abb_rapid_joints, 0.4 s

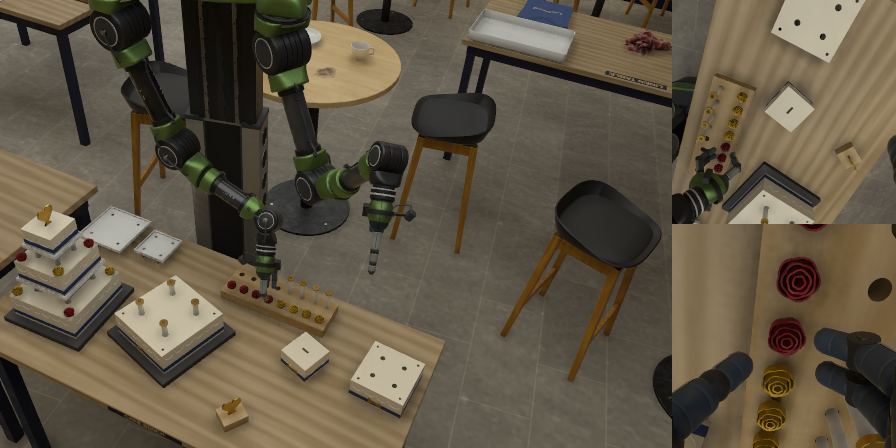R joints -72 18 55 -42 -62 -91, 299 244 809, 0 7 -100, -100 -1 0, 38, tips 0 -28 145, 12 27 147, -12 27 146. L joints 49 23 117 29 -108 151, 439 550 1194, 0 0 -100, 100 4 0, 126, tips 0 75 145, 12 -74 147, -12 -74 147. Torso joints 768. Base. Camera 1623 569 2293, -75 -8 -66, -17 98 7
T_ROB_R: MoveAbsJ [-71.8,18.1,55.4,-41.9,-62.2,-90.9], vmax, fine, tool0;
T_ROB_R: g_MoveTo 37.8;
T_ROB_R: Set_thumb [0.0,-28.2,145.1];
T_ROB_R: Set_index [11.5,26.7,146.5];
T_ROB_R: Set_middle [-11.5,26.8,146.5];
T_ROB_L: MoveAbsJ [48.5,23.4,116.7,29.2,-107.5,151.0], vmax, fine, tool0;
T_ROB_L: g_MoveTo 126.1;
T_ROB_L: Set_thumb [0.0,75.2,145.4];
T_ROB_L: Set_index [11.5,-74.1,146.5];
T_ROB_L: Set_middle [-11.5,-74.1,146.5];
Set_torso [767.8];
Set_base [0.0,0.0,0.0];

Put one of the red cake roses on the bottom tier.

T_ROB_R: MoveAbsJ [-71.8,21.0,46.0,-44.5,-57.4,-85.6], vmax, fine, tool0;
T_ROB_R: g_MoveTo 37.9;
T_ROB_R: Set_thumb [0.0,-28.2,145.0];
T_ROB_R: Set_index [11.5,26.8,146.4];
T_ROB_R: Set_middle [-11.5,26.9,146.4];
Set_base [0.1,-0.1,0.0];
